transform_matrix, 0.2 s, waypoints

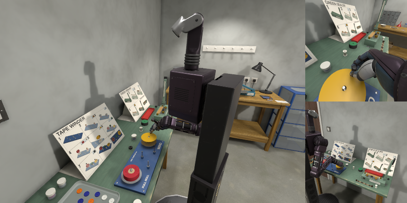R 331 -85 93, 50 28 -82, 48 -87 -1, 8, tips 13 29 104, 20 48 106, 5 50 105, -9 35 47, -18 35 43. Base. Camera -209 622 686, 56 -74 -38, -80 -60 1
matrix: 0.720 0.484 0.497 0.331 0.391 -0.875 0.285 -0.085 0.573 -0.010 -0.819 0.093; gripper: 0.008; thumb: 0.013 0.029 0.104; index: 0.020 0.048 0.106; middle: 0.005 0.050 0.105; ring: -0.009 0.035 0.047; little: -0.018 0.035 0.043
base: 0.000 0.000 0.000

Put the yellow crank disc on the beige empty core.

matrix: 0.720 0.484 0.497 0.331 0.392 -0.875 0.285 -0.085 0.572 -0.011 -0.820 0.087; gripper: 0.000; thumb: 0.015 0.047 0.097; index: 0.018 0.039 0.102; middle: 0.005 0.041 0.101; little: -0.018 0.034 0.044
